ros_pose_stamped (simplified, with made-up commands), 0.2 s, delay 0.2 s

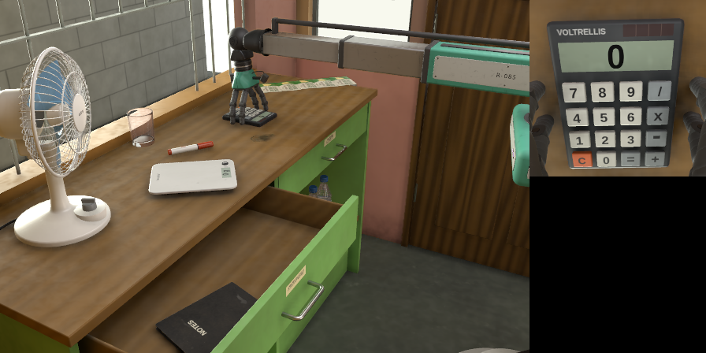R 941 -158 163, -12 2 -99, 19 98 0, 126, tips 18 -74 147, 18 74 147, -18 74 147, -18 -74 147. Camera 279 1451 805, 32 -83 -45, -94 -35 -2
pose: {position: {x: 0.9414, y: -0.1581, z: 0.1630}, orientation: {x: -0.095, y: -0.994, z: -0.006, w: 0.060}}
gripper: {position: 0.1261}
thumb: {thumb_x: 0.0184, thumb_y: -0.0738, thumb_z: 0.1467}
index: {index_x: 0.0184, index_y: 0.0736, index_z: 0.1467}
middle: {middle_x: -0.0184, middle_y: 0.0736, middle_z: 0.1467}
ring: {ring_x: -0.0184, ring_y: -0.0736, ring_z: 0.1467}

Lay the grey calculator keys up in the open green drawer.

pose: {position: {x: 0.9413, y: -0.1581, z: 0.1635}, orientation: {x: -0.095, y: -0.994, z: -0.006, w: 0.060}}
gripper: {position: 0.1144}
thumb: {thumb_x: 0.0184, thumb_y: -0.0618, thumb_z: 0.1467}
index: {index_x: 0.0184, index_y: 0.0626, index_z: 0.1467}
middle: {middle_x: -0.0184, middle_y: 0.0626, middle_z: 0.1467}
ring: {ring_x: -0.0184, ring_y: -0.0626, ring_z: 0.1467}
